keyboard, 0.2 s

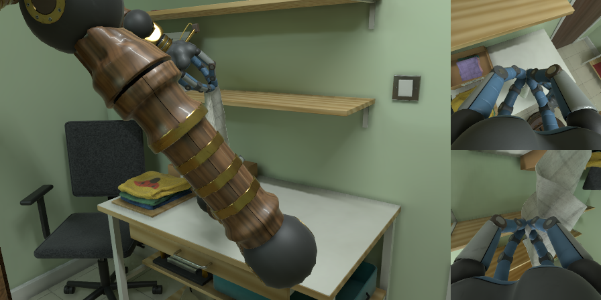R 2 399 1182, 17 5 98, -70 -70 16, 4, tips 0 -12 176, 9 0 175, 1 11 175, -11 -3 175. L -52 140 1225, 69 67 28, 72 -58 -38, 3, tips 0 13 176, 11 1 175, 2 -10 175, -10 3 174. Base. Camera 617, -1 28 96, 100 4 0

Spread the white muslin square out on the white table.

R> d11 r5 s5 q6 x4 L> a1 f3 s4 x3
